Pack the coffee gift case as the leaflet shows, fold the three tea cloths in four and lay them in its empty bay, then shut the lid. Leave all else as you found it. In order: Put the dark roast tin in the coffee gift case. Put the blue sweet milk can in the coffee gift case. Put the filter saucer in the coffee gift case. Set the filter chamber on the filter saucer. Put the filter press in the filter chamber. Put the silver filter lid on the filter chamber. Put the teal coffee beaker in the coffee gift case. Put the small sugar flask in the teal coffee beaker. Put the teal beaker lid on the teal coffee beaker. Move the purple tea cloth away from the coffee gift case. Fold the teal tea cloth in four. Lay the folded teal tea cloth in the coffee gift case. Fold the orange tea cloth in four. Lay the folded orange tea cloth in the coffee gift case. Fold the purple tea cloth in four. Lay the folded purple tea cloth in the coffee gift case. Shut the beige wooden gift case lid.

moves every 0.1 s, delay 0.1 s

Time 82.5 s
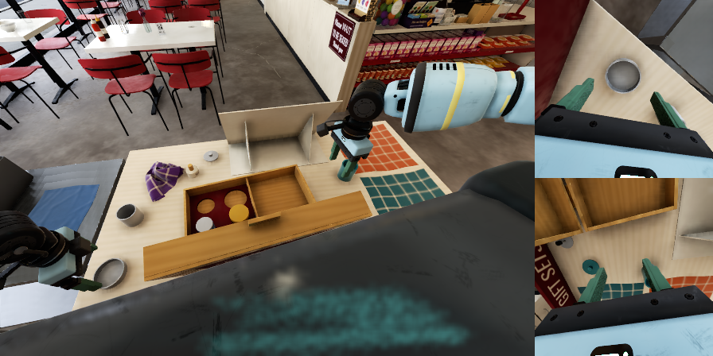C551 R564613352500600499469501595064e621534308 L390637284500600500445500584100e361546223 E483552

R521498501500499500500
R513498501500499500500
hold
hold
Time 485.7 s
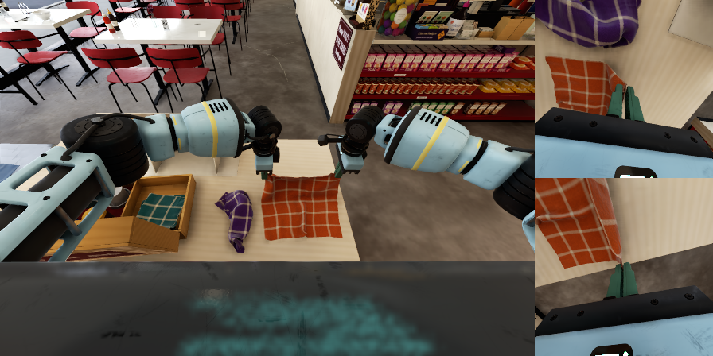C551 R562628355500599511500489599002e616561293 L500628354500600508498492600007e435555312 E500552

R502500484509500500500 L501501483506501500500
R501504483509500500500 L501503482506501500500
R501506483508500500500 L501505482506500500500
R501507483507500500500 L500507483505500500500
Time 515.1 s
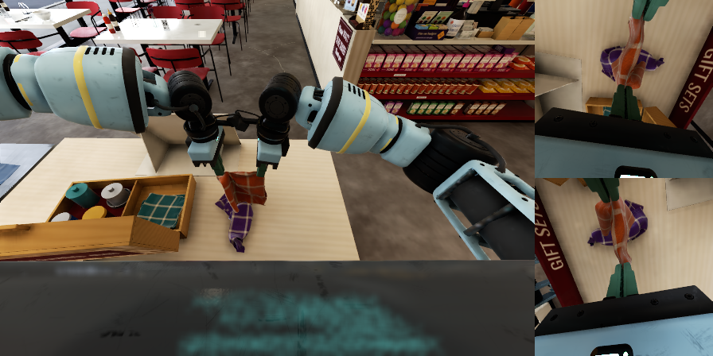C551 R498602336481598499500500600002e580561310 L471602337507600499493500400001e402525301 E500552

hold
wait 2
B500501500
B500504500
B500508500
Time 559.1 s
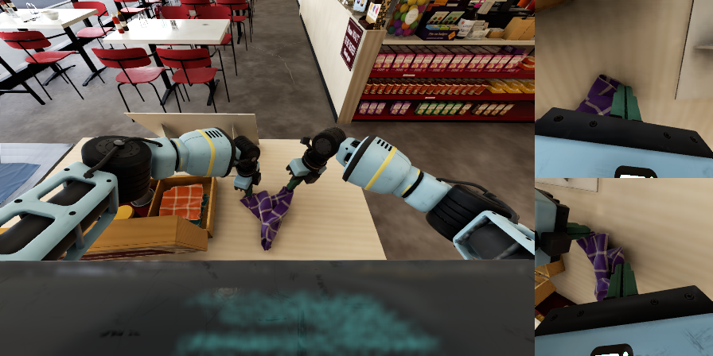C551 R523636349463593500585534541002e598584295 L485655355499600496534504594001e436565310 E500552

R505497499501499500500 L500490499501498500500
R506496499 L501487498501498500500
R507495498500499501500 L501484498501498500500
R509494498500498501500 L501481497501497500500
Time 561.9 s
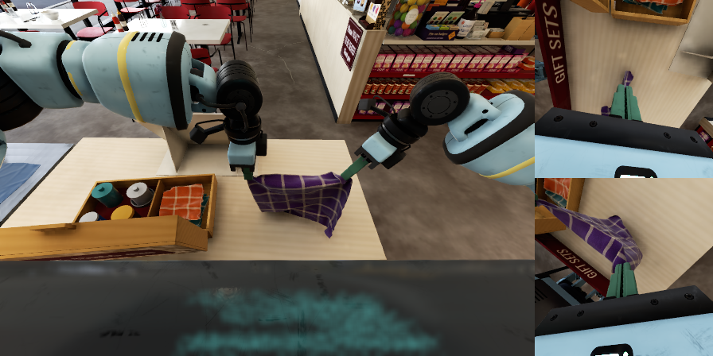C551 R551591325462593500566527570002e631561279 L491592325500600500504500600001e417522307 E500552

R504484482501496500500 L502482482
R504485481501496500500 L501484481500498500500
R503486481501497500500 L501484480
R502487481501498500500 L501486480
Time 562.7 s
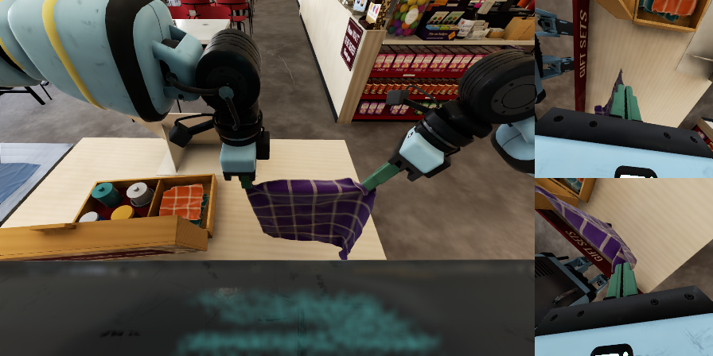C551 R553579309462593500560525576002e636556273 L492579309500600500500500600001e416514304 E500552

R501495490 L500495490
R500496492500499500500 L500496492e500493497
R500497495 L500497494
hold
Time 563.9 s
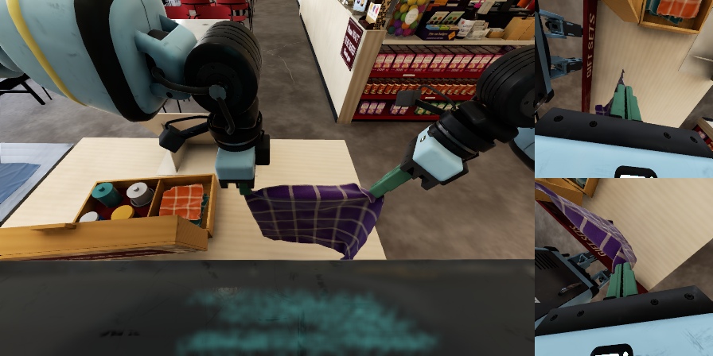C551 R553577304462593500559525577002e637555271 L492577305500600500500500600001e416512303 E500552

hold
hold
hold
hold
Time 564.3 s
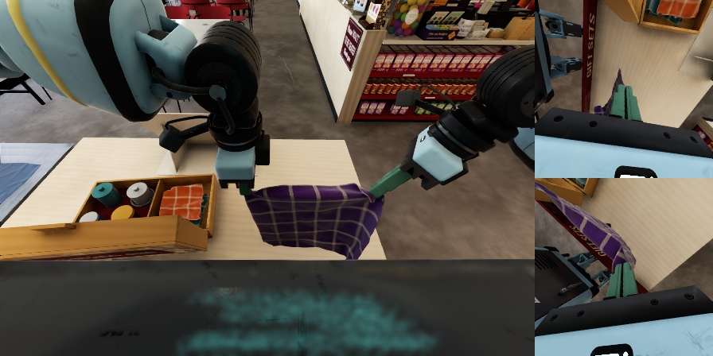C551 R553577304462593500559525577002e637555271 L492577305500600500500500600001e416512303 E500552

hold
hold
hold
hold
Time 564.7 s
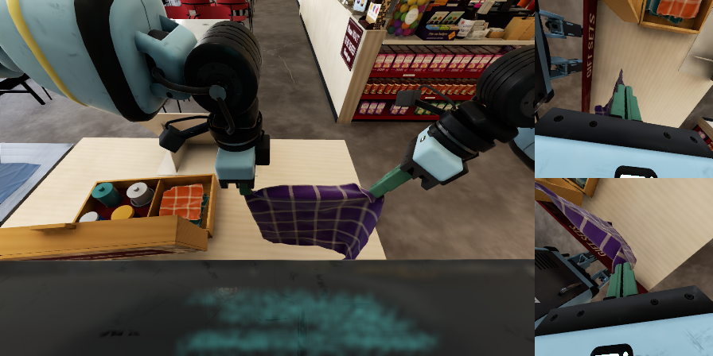C551 R553577304462593500559525577002e637555271 L492577305500600500500500600001e416512303 E500552

hold
B500499500
B500494500
B500486500
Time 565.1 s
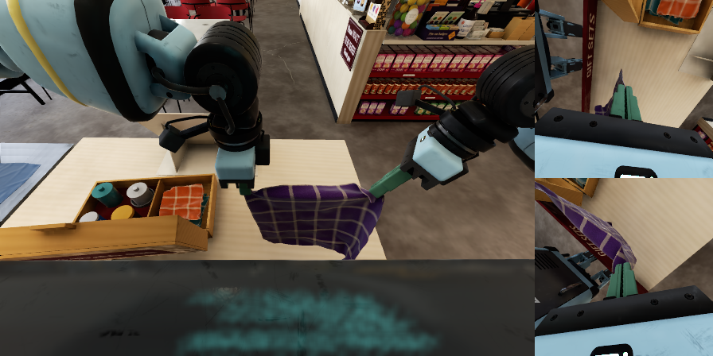C551 R553577304462593500559524577002e638555271 L492577305500600500500500600001e417512303 E500552

B500478500
B500473500
B500471500
B500472500
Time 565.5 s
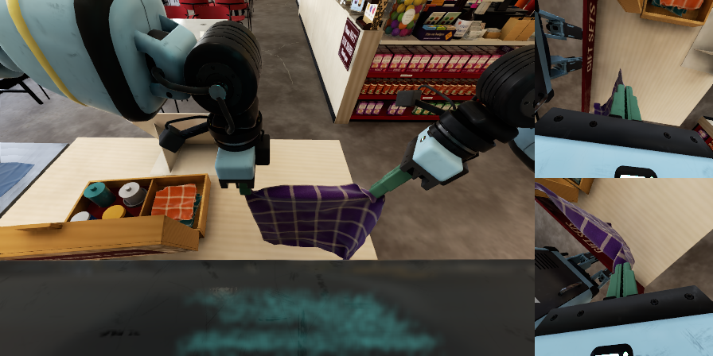C551 R553577304462592500559525577002e637555271 L492577305500600500500500600001e415512303 E500552

B500476500
B500482500
B500490500
hold
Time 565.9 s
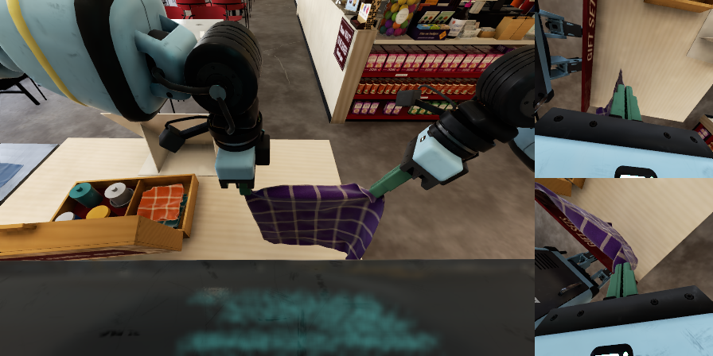C551 R553577304462592500559525577002e637555271 L492577305500600500500500600001e416512303 E500552

hold
hold
hold
hold
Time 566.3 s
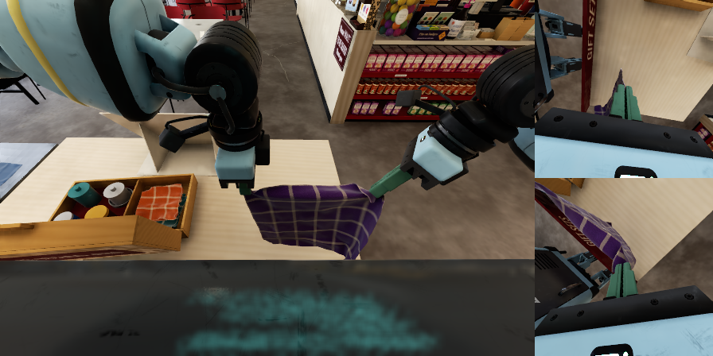C551 R554577304462593500559524577002e638555271 L492577305500600500500500600001e416512303 E500552

hold
hold
hold
hold
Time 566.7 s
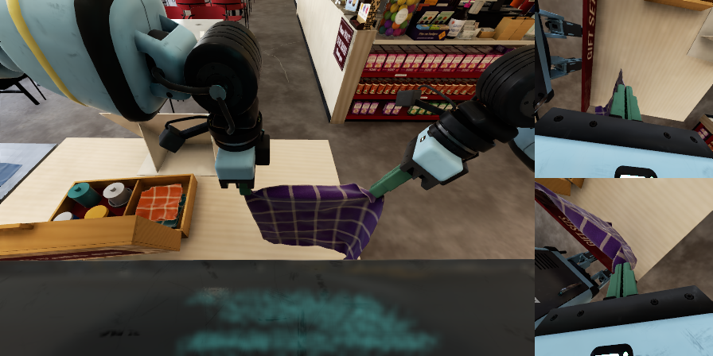C551 R553577304462593500559525577002e638555271 L492577305500600500500500600001e416512303 E500552

hold
hold
hold
hold
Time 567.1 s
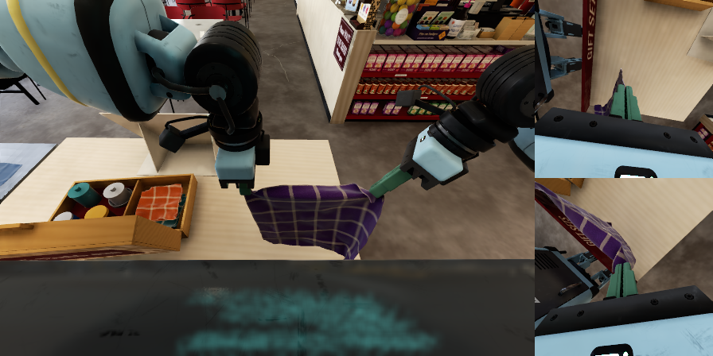C551 R553577304462593500559525577002e637555271 L492577305500600500500500600001e416512303 E500552

hold
hold
hold
hold
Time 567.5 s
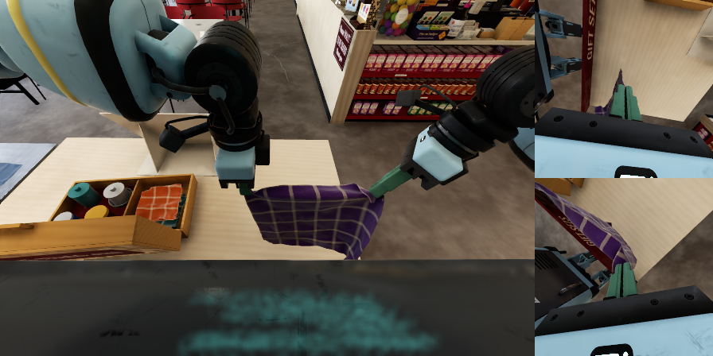C551 R553577304462593500559525577002e637555271 L492577305500600500500500600001e416512303 E500552

hold
hold
hold
hold
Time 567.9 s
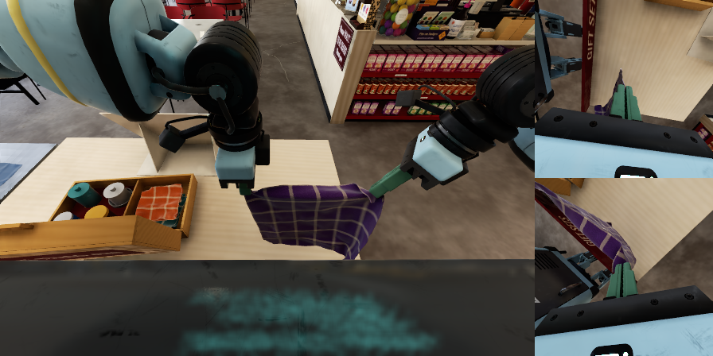C551 R553577304462593500559525577002e637555271 L492577305500600500500500600001e416512303 E500552

hold
hold
hold
hold
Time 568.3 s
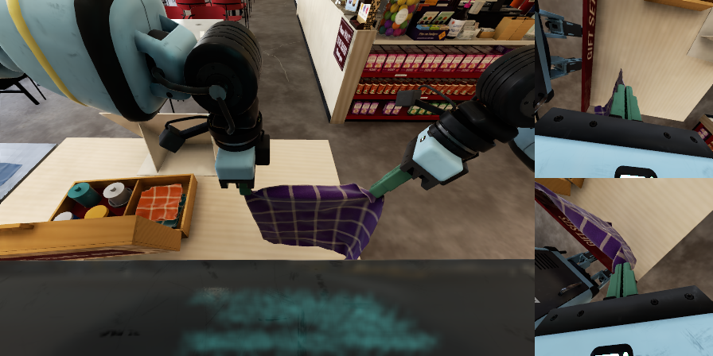C551 R553577304462593500559525577002e637555271 L492577305500600500500500600001e416512303 E500552

hold
R500501500501498499500
R500502499501496499500 L500501499
R500503498502494499500 L500502498
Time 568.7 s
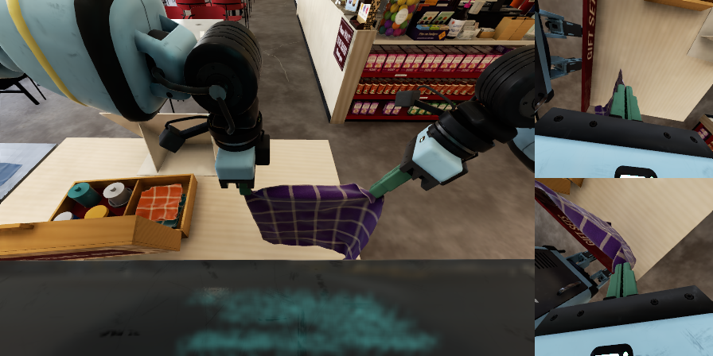C551 R553577304463593499557523579002e637555271 L492577305500600500500500600001e416512303 E500552

R500504497503492498500 L500503497
R500505497503490497500 L500503497
R500506497503488496500 L499503497
R500507497504486496500 L499504496
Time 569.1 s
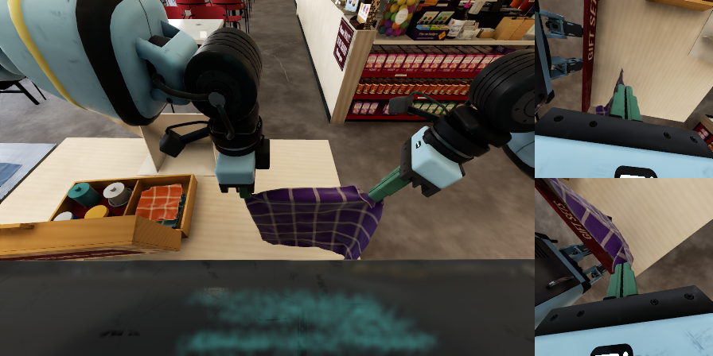C551 R553579303467594498546518587002e636556273 L492578303500600500500500600001e416512303 E500552

R501507496505485496500 L500504496
R501507495505485496500 L500504496
R500507495505484495500 L500504495
R500507496505485496500 L500504496
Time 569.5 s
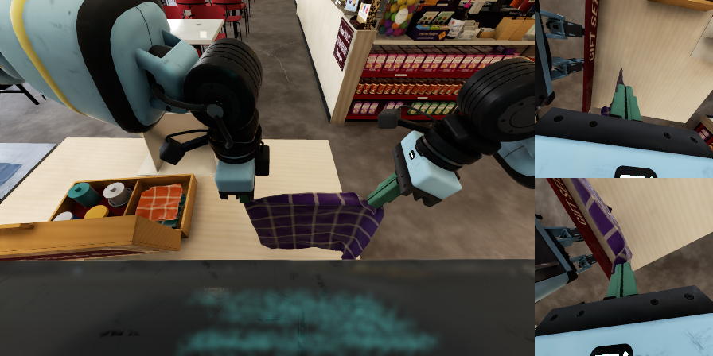C551 R553582301473596498525508597002e635557275 L492580301500600500500500600001e416513303 E500552

R500506497504487496500 L499504497
R500506497503489497500 L499503497
R500504498503491498500 L500502497
R500503498502494498500 L500502498
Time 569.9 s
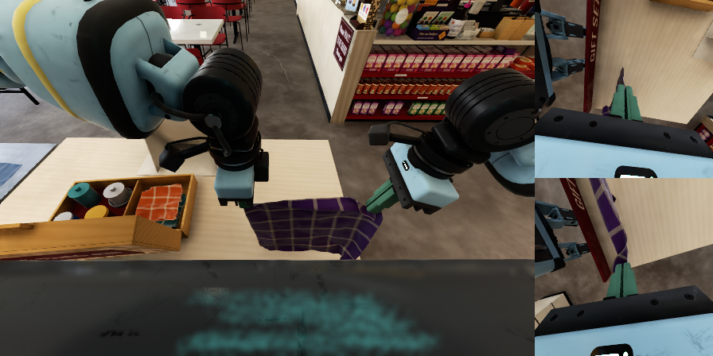C551 R554585300478598499508502600002e634558276 L492581300500600500500500600001e416513303 E500552

R500502498502496498500 L500502499
R500501499501497499500
hold
hold
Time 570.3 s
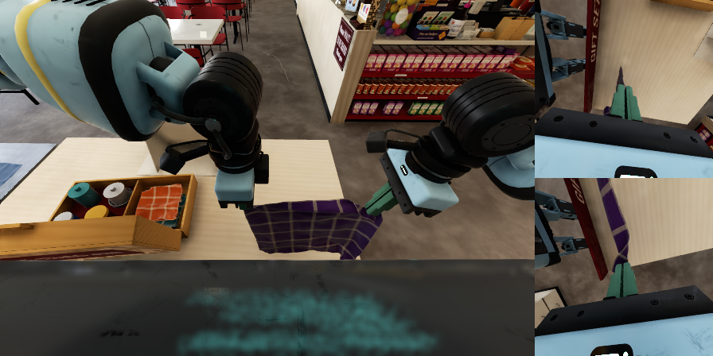C551 R553585299480598500503501600002e633558276 L492582300500600500500500600001e416513303 E500552

hold
hold
hold
hold
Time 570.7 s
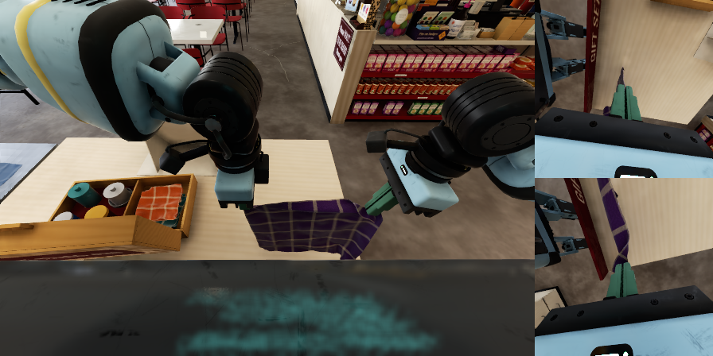C551 R553585299480598500503501600002e633558277 L492582300500600500500500600001e416513304 E500552

hold
hold
hold
hold
R500503501 L500502500
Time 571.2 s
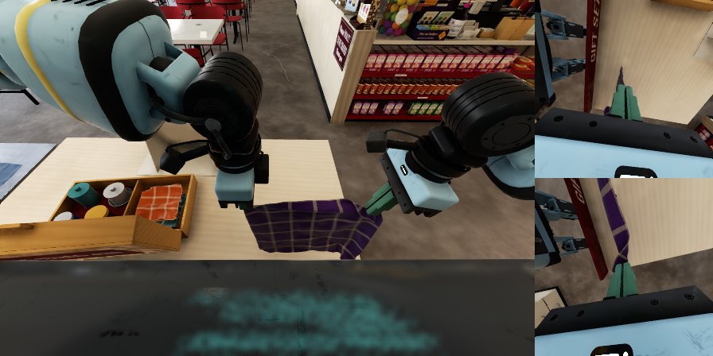C551 R553585299480598500503501600002e633558276 L492582300500600500500500600001e416513304 E500552

R501505501 L500504501
R501508501 L500506501
R500510501 L500507502
R500513501 L500509502
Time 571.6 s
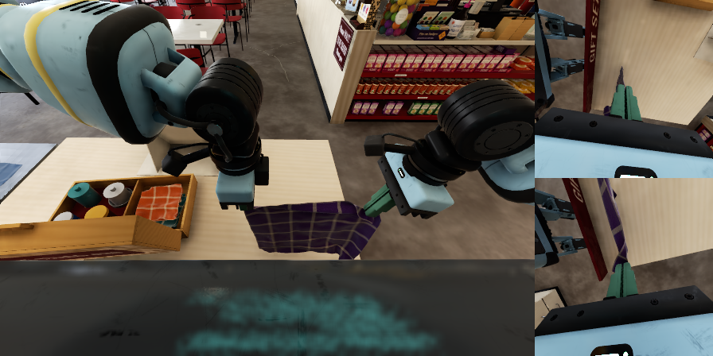C551 R554589300480598500503501600002e634560275 L492585300500600500500500600001e416515304 E500552

R500515502500501501500 L500511504
R501517503 L500513505
R501519504 L500515506
R501519507 L500516509
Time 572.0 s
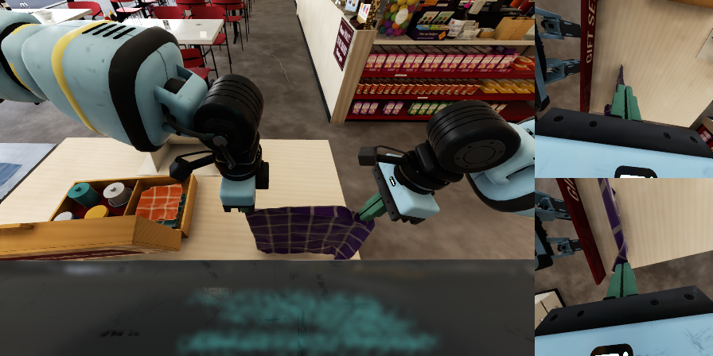C551 R554596301479598500504501600002e635563273 L492590302500600500500500600001e417518306 E500552

R500518509500501500500 L500516512
R500517511500502500500 L499516514
R500516513500503500500 L499515515
R500516514500503500500 L500515517
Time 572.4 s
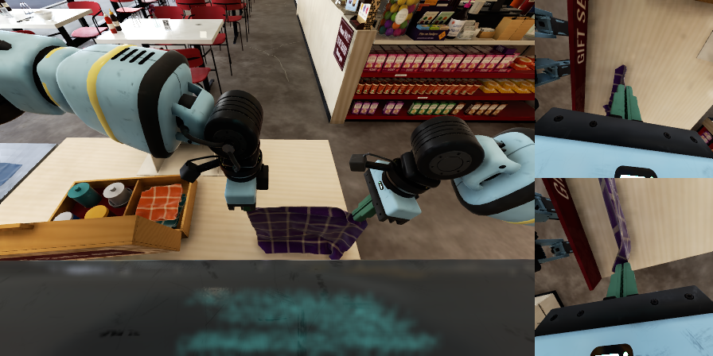C551 R554604306479598500507501600002e634566273 L492597308500600500500500600001e417523307 E500552

R500515514500502500500 L500516517e503507503
R500514515500502500500 L500516518
R500514515499502500500 L500515518
R500515515500503500500 L500515518
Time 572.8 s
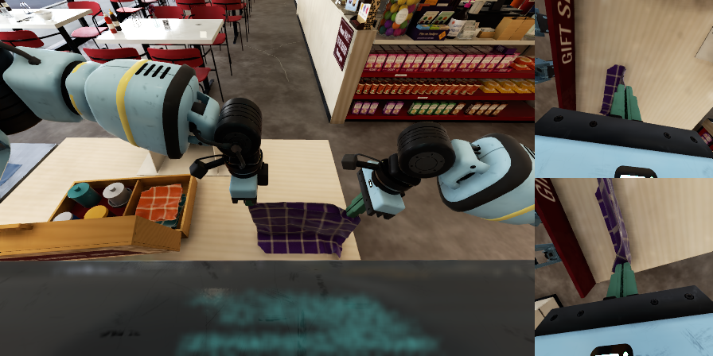C551 R554610312479598500510502599002e632569274 L492604316500600499500501600001e418527308 E500552

R500515515500503500500e496503504 L500516518
R501514515500502500500 L500516518
R500513516500502500500 L500515518
R500514515499503500500 L500514518501500500500
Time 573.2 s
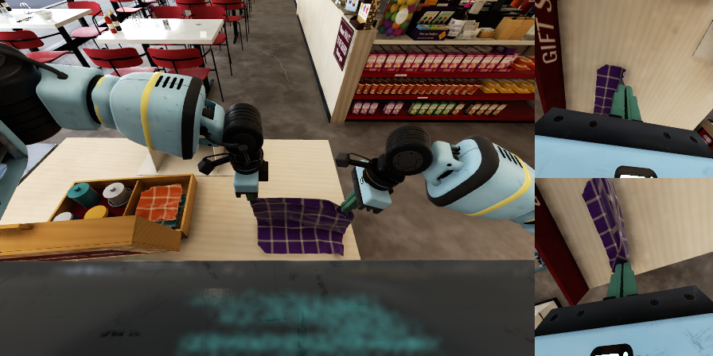C551 R554617318479598500514503599002e630571276 L492611323500600499500501600001e420532309 E500552

R501514516499504500500 L500514518
R501514517499505500500 L500515518
R500513517499505500500 L500515519
R500513517500504500500 L500514519
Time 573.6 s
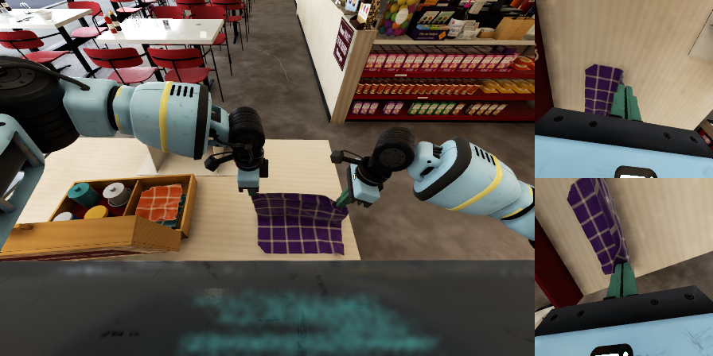C551 R554623326478598500520505598002e626574278 L492617331500600500500500600001e422537311 E500552

R501513517500504499500 L500513519
R501513517499505500500 L500514519
R500513517499505500500 L499514519
R500513517499505500500 L499514519
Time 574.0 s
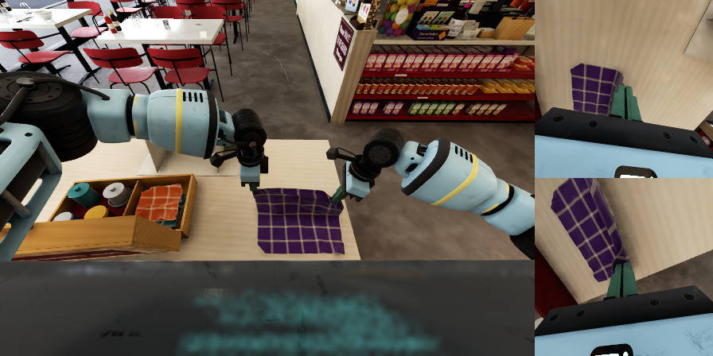C551 R554629333479598500527506596002e623577281 L492623340500600500500500600001e425542311 E500552

R501513517500505500500 L500514519
R501513517500504500500 L500515519
R501513517499504500500 L500514519
R500513518499505500500 L500514519501500500500
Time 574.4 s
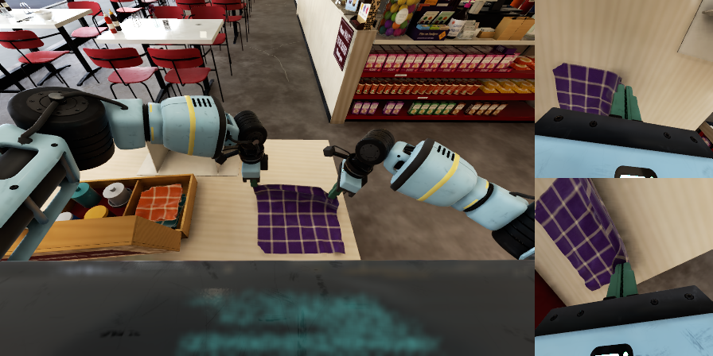C551 R555635341478598500533507594002e618579284 L492630348500600500500500600001e430547312 E500552

R500513518499506500500 L500514519502500500500
R501513517499506499500 L500515518502500500500
R501513517499505499500 L500514519503500500500
R500513517500505500500 L500514518
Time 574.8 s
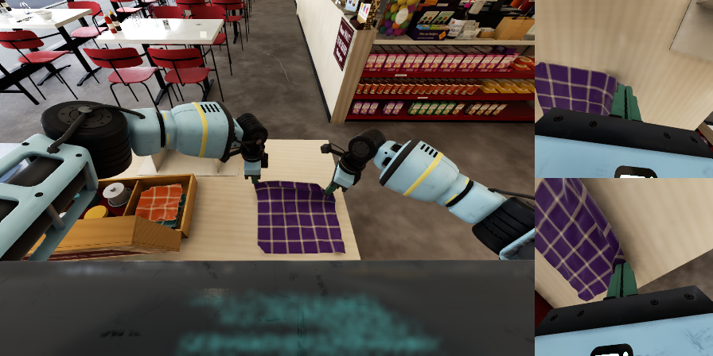C551 R555640348479598500541509591002e613581287 L492636356500600503501497600001e434553312 E500552

R500512516500505500500 L499513517502500500500
R501511514499505500500 L500512515502500500500
R501509513499504500500 L500510513502500501500
R501508511500503500500 L500509510502500501500
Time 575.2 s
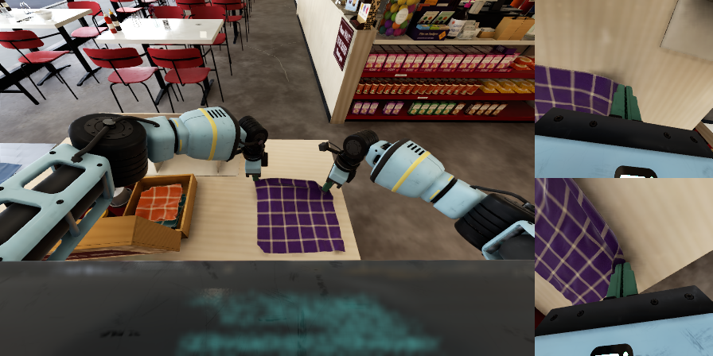C551 R555645355479598500547510588002e608583290 L492642363500600505501495600001e440557311 E500552

R500507508500503500500 L500507509502499500500
R500505506 L500505507
R500503504 L499504505
R501501502500501500500
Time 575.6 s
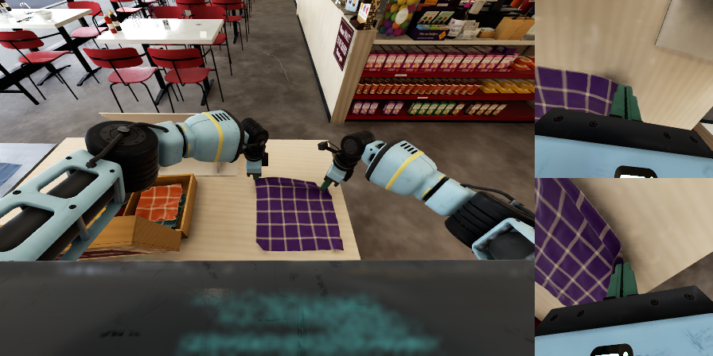C551 R555648358479598501549510587002e605583291 L492644366500600507500493600001e443560311 E500552

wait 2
R500500500
hold
R501502501 L500500500
R503504502500500499500
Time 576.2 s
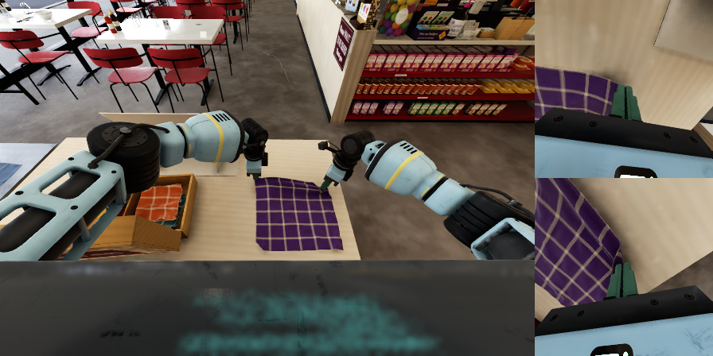C551 R555648358478598501550510586002e605584291 L492644366500600507500493600001e443560311 E500552

R504506503
R505507504
R504506504499499499500
R503504503499499499516
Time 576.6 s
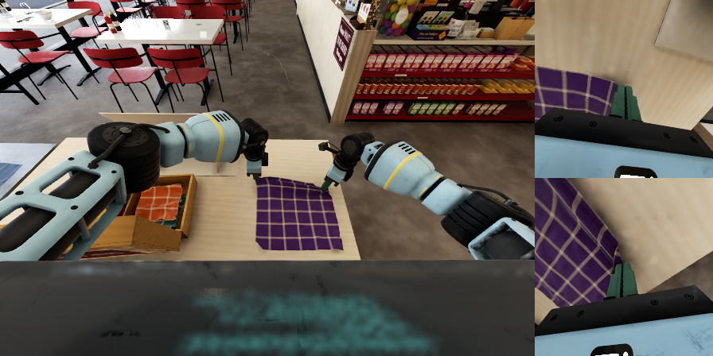C551 R557650359479598500550510586002e603584292 L492644366500600507500493600001e443560311 E500552

R503502501
hold
hold
hold
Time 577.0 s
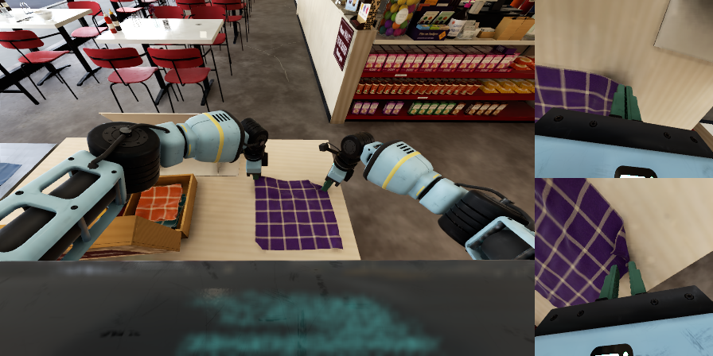C551 R557651360480598499549511587018e603584292 L492644366500600507500493600001e443560311 E500552

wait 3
R501500502
R503501505500501499500
R504501508500501498500
R505500510500500498500
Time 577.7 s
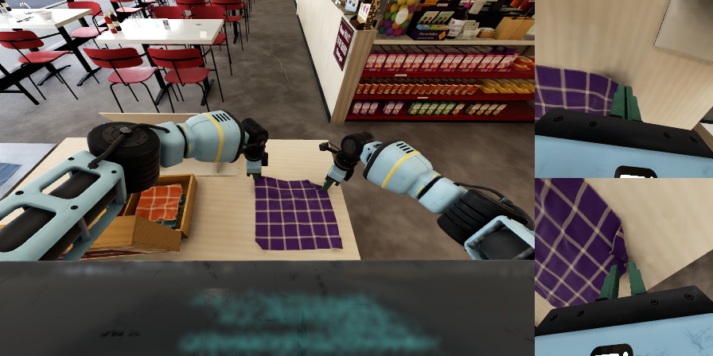C551 R558651361481598500550510586018e602584293 L492644366500600507500493600001e443560311 E500552

R507500512501499497500
R509499513501500497500
R507495511500499496500
R504490508500497496500
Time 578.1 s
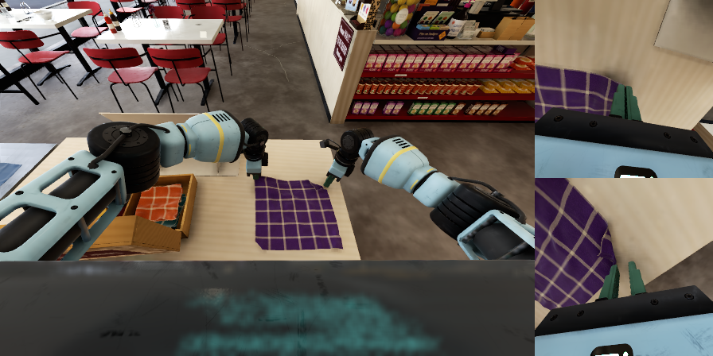C551 R562650367486599500549507587018e598581297 L492644366500600507500493600001e443560311 E500552

R501485503501495495500
R499482500501495495500e503488504
R496481497501494496500
R494483494500494497500
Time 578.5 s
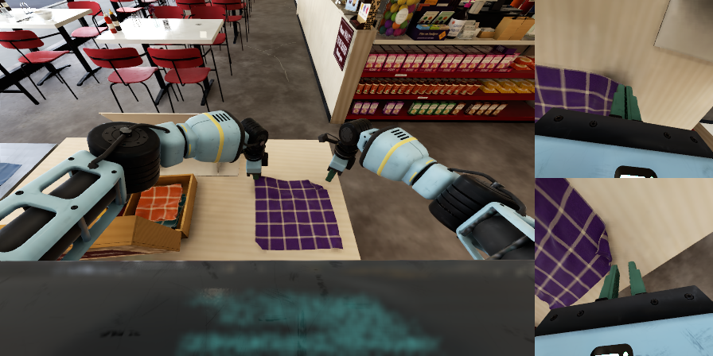C551 R562644368492600500544503590018e599577299 L492644367500600507500493600001e443560311 E500552

R492487490500494497500
R491487489500493497500
R491487489500493497500
R491487490500494498500
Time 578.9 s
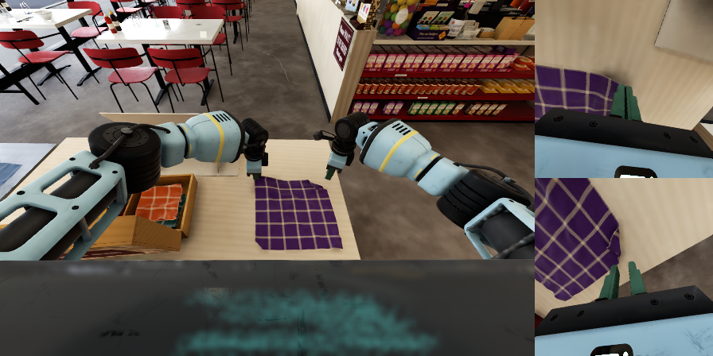C551 R558638364497600500535501594018e601575298 L492644367500600507500493600001e443560311 E500552

R492490491500495498500
R494492493500496498500
R495494494500497499500
R497496496500498499500
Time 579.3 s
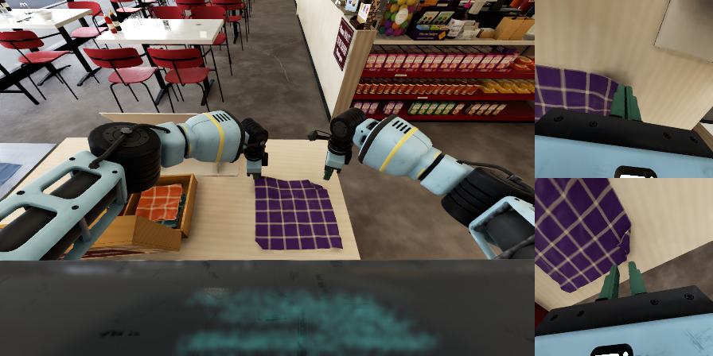C551 R555634360500600500528500596018e602574298 L492644367500600507500493600001e443560311 E500552

R498498498
hold
hold
hold
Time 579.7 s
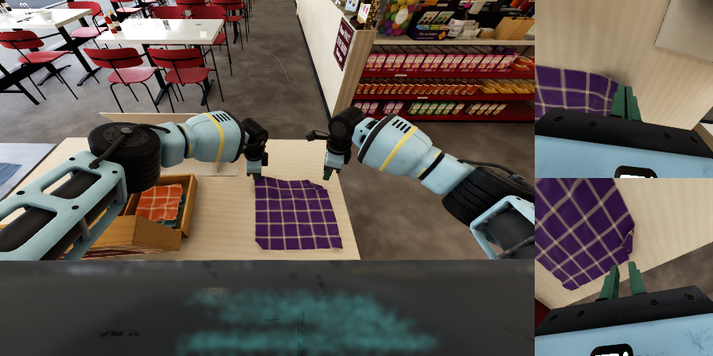C551 R554633359500600500527500596018e602574299 L492644367500600507500493600001e443560311 E500552

R500502501500502500507
R499505502500504500519
R499509502500506500500
R499511503500508501523
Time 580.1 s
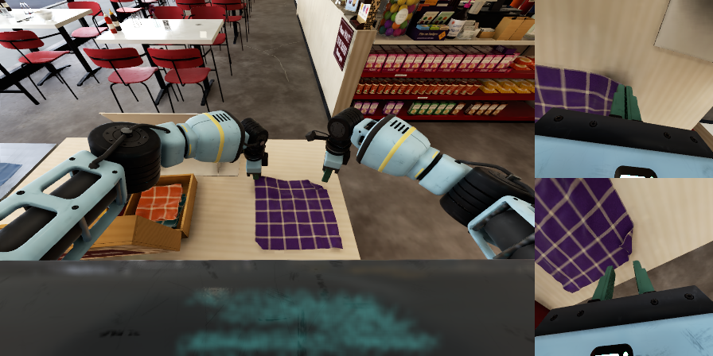C551 R554636360500600500534500594043e601575299 L492644367500600507500493600001e443560311 E500552

R498513505499511501500
R497515506499513500525
R497517506500514500500
R498517505500514500500
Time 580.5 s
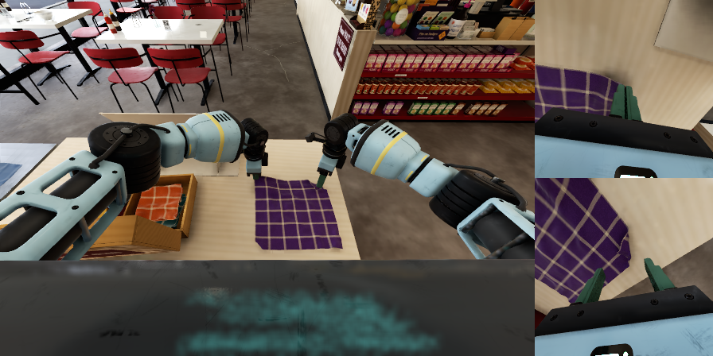C551 R553641362500600500549501587076e597578299 L492644367500600507500493600001e443560311 E500552

R497517505500514500500
R497516506500513500500
R498517505500510500500
R499517503500507500500
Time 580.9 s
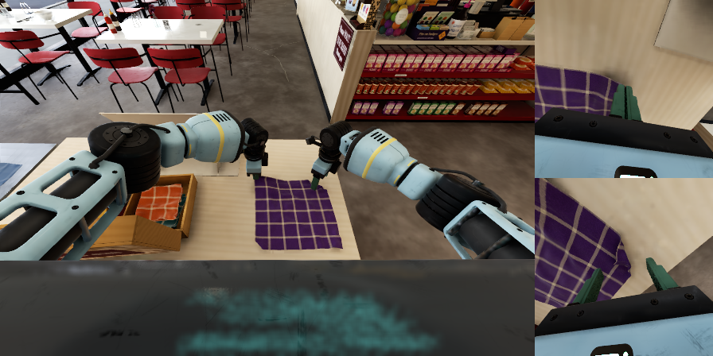C551 R552649365499600499564501576076e592581300 L492644367500600507500493600001e443560311 E500552

R499515501
R500512501501501500500
R500509500
R500507500
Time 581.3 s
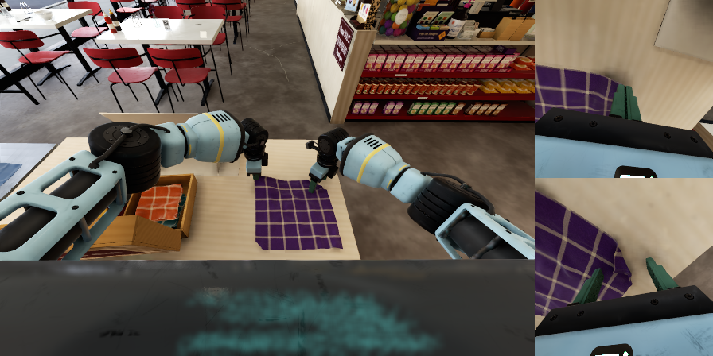C551 R552654365499600500567500574076e589583299 L492644367500600507500493600001e443560311 E500552

R500504500
hold
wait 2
R501500501500500500497
R502500502500500500492
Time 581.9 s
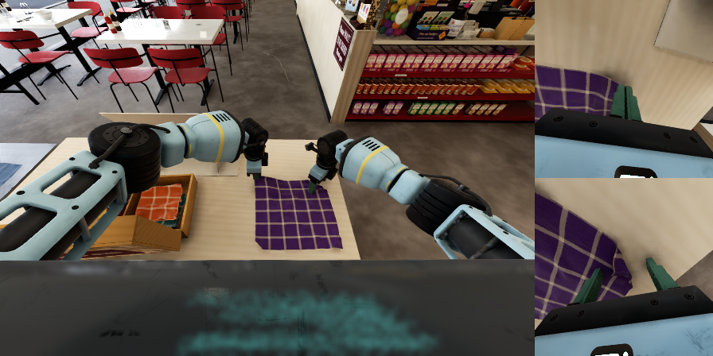C551 R552655365499600500567500574076e589584299 L492644367500600507500493600001e443560311 E500552

R503499503
R504499504500500500493
R505500506
R505501506500500500494
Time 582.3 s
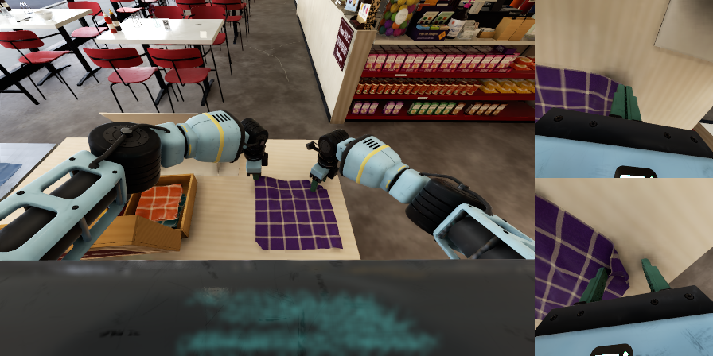C551 R553655366499600500567500574061e588583300 L492644367500600507500493600001e443560311 E500552

R506500506
R506500506500501500493
R505500507
R505500507500500499494
